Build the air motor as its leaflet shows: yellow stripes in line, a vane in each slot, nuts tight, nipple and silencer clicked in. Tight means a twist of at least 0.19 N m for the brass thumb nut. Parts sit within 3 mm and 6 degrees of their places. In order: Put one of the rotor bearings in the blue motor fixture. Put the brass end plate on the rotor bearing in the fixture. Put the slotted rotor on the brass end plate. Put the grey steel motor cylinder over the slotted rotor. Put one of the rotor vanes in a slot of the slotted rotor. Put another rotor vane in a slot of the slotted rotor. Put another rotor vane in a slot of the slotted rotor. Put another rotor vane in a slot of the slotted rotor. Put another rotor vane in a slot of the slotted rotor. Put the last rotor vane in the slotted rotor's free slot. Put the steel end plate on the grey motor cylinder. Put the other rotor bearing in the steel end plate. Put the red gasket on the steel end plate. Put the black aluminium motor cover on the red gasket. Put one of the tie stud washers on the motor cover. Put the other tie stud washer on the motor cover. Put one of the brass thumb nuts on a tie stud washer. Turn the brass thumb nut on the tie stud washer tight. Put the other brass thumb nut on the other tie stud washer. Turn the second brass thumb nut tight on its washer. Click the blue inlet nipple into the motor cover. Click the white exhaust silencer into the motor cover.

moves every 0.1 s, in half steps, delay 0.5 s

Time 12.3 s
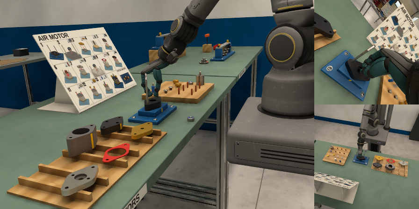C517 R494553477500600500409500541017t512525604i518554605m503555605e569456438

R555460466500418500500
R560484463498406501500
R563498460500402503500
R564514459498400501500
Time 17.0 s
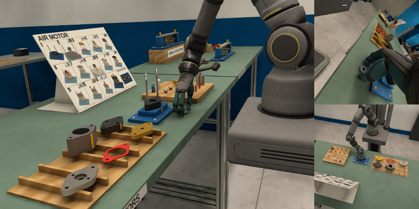C517 R519572476500600500444500417033t512516604i518562605m503562605e556465456

Rt500504500i500496500m500497500
Rt501504498i500499499m500500499
Rt501508497i500497498m500499498
Rt501510496i500495498m500497498
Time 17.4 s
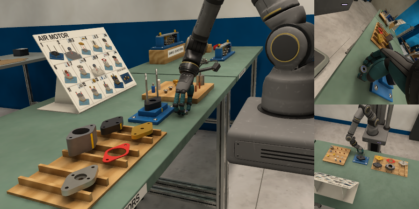C517 R519572476500600500444500417024t512521605i518558605m503558605e556465456

Rt501508498
Rt501508498i499494499
hold
hold
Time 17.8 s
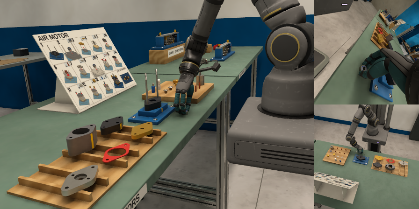C517 R519572476500600500444500417016t513526604i518554605m503554605e556465456

hold
R498472501
R496442501500506500500
R488400501500518500500
